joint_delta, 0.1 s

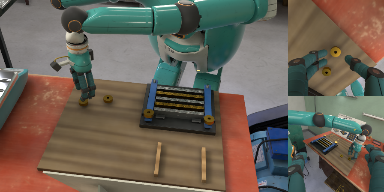R joints 21 66 95 144 -45 86 -88, 247 -266 317, 63 71 -32, 78 -58 23, 126, tips 0 -75 146, 12 74 147, -12 74 147. L joints 132 -1 -76 32 -84 93 -65, 532 -193 66, 0 0 -100, -58 -81 0, 38, tips 0 28 145, 12 -27 146, -12 -27 147. Torso joints 349. Base. Camera 1238 272 725, -73 -27 -63, -38 93 3

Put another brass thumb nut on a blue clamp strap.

R500500499500500500500500 L489501496508496490503501t500500500i500500500m500500500 B500500500
